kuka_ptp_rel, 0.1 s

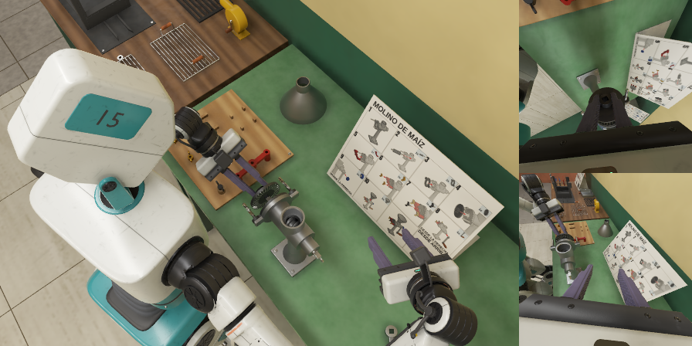R joints -29 71 76 97 -60 104 -41, 341 -468 1157, 49 59 -64, 77 -64 0, 60. L joints 43 8 -49 126 -125 91 152, 329 -122 1001, 10 -71 -70, 90 -23 37, 27. Torso joints 363. Base. Camera -42 -536 2096, 33 36 -88, 62 -78 -9

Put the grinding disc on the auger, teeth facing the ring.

L: PTP_REL {A1 0.10, A2 -0.34, A3 -0.27, A4 -0.23, A5 -0.27, A6 -0.05, A7 0.14}
L: GRIP(0.2)
